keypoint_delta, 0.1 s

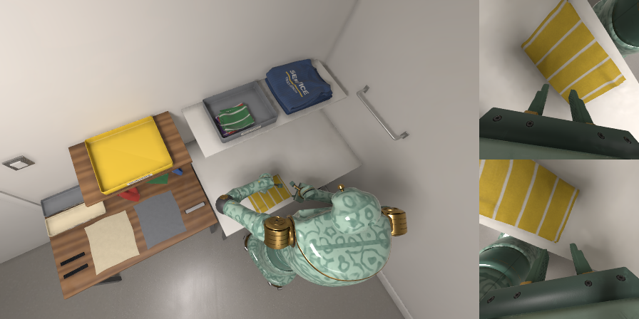R 461 1488 425, -7 96 28, 39 -23 89, 42. L 268 1487 463, 13 98 17, -38 21 -90, 40. Base. Camera 2344, 7 92 39, 100 -7 0

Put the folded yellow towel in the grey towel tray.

R477505495494499498507503492 L494505510496499485512502488 B500500500
